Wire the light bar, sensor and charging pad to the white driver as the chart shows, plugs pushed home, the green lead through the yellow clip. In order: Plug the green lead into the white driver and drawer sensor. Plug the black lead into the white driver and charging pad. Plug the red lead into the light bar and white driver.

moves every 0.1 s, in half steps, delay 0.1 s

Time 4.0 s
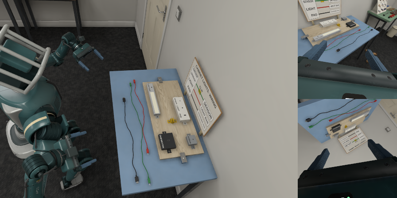C552 R463701338564551557456464582110e411743287 L447715474576539449441509420110e367756522

hold
R500496500 L500496500
R500486500e500486500 L500486500e500486500
R500472500e497472501 L500472500e498470499
R500458500e500458500 L500458500e500458500
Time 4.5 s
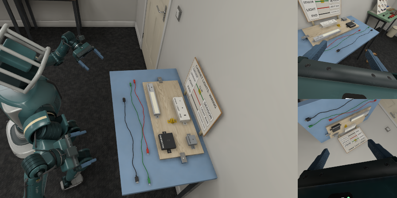C552 R463699338564551557456464582110e412742287 L447713474576539448441509420110e368755522

R500450500e505450497 L500450500e506452502
R500448500e508448496 L500448500e508450502
R500454500e503454499 L500456500e502456501
R500458500e498458499 L500458500e498458499
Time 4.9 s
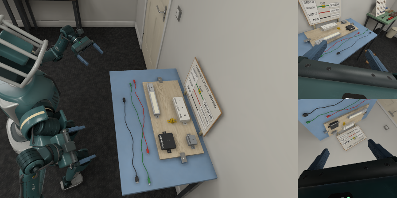C552 R463688338564551557456464582110e413731287 L447702474576539449441509420110e369745522

R500458500e500458500 L500456500e500456500
R500458500e500458500 L500458500e500458500
R500460500e497462501 L500462500e498460499
R500458500e500458500 L500458500e500458500
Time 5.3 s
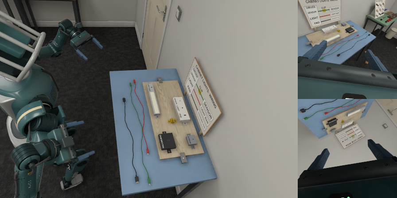C552 R463680338564551557456464582110e413722287 L447694474576539449441509420110e369735522

R500460500e500460500 L500460500e500460500
R500462500e500462500 L500462500e498462499
R500466500e495466503 L500466500e496464499
R500476500e490474505 L500474500e491472495
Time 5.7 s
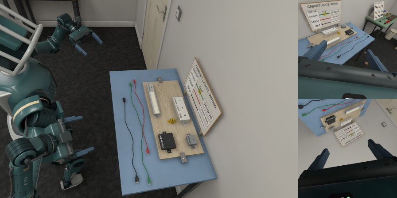C552 R463670338564551557456464582110e413713287 L447684474576539448441509420110e369727522

R500488500 L500488500
hold
hold
L500498500
